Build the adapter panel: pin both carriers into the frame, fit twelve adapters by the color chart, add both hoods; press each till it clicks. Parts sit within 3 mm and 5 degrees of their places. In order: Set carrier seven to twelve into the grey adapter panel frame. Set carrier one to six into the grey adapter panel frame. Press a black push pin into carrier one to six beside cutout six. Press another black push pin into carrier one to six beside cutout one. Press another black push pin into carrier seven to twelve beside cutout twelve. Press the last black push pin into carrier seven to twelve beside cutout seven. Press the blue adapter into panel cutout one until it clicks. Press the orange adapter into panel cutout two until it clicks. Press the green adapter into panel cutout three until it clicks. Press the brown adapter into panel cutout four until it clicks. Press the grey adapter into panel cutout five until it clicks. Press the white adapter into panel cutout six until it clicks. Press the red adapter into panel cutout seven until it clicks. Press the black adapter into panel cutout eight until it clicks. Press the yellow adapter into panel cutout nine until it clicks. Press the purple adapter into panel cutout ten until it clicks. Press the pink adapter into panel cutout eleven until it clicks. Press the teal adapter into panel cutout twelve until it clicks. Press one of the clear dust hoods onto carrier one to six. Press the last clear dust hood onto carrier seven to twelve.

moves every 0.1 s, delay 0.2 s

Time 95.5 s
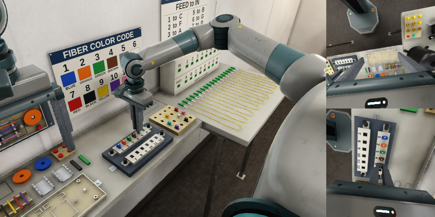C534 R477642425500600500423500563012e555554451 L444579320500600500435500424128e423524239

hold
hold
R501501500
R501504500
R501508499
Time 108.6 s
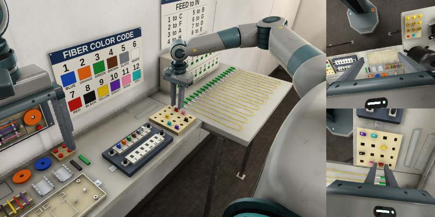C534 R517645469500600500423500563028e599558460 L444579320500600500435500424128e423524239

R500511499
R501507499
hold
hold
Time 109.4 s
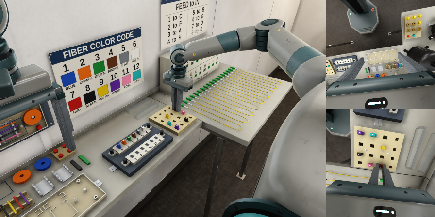C534 R517650469500600500423500563012e599560460 L444579320500600500435500424128e423524239

R501497499
R501487499
R499476497
R492471484
R483473468
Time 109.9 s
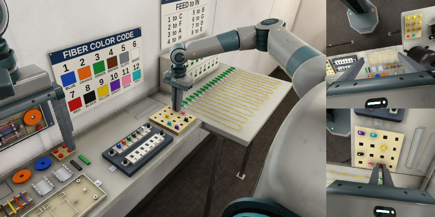C534 R517648469500600500423500564012e599560460 L444579320500600500435500424128e423525239

R474483453e473489499
R468491443e464490498
R466497439
R465499437
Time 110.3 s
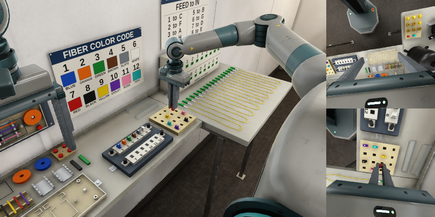C534 R509640456500600500423500563012e592555460 L444579320500600500435500424128e423524239

R465499437
R466499437e450497491
R466499437e447497488
R466499437e445498485
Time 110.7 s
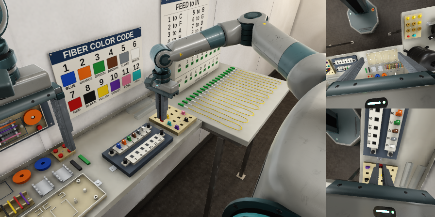C534 R497640434500600500423500564012e577553457 L444579320500600500435500424128e423524239

R466499437e444499482
R466499437e445500480
R466499438e444499476
R467500441
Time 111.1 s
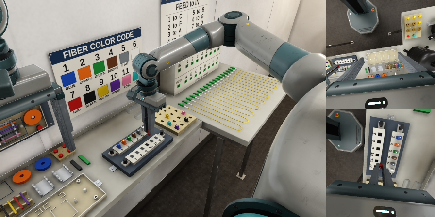C534 R486640416500600500423500564012e563552453 L444579320500600500435500424128e423524239

R473504452
R481508465
R491507481
hold
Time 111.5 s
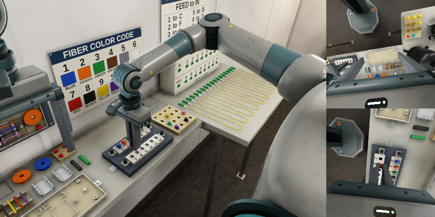C534 R476641396501600500423500564012e544552445 L444579320500600500435500424128e423524239

hold
hold
hold
R501502500
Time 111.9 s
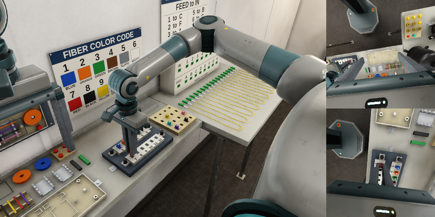C534 R474642393500600500423500564012e540554443 L444579320500600500435500424128e423524239

R501505501
R501509501
R501512501
R502516500
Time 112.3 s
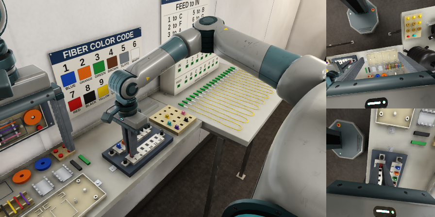C534 R474643393500600500423500563012e540554443 L444579320500600500435500424128e423524239

R502519500
R502518499
R502515499
R502509500
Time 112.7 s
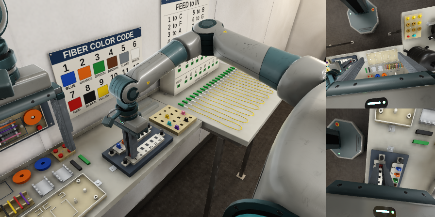C534 R474647394500600500423500564012e540557443 L444579320500600500435500424128e423524239

R502503500
R502500500
R502497499
hold
